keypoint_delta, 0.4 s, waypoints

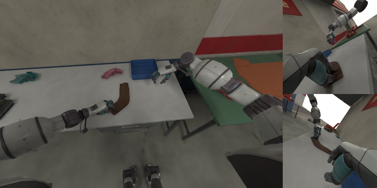R 139 565 527, -25 97 -1, -97 -25 1, 37, tips 22 29 153, 30 86 155, 6 87 154. L -228 650 325, 37 86 34, -63 50 -59, 8, tips 21 -43 154, 30 -72 155, 6 -72 155. Base. Head -6 54. Camera 1485, 0 81 58, 100 0 0

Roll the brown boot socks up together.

R500500500504501500496499500t500500500i500500500 L503501502500499503495504497t500499500i500500500m500501500 B500500500 E501500
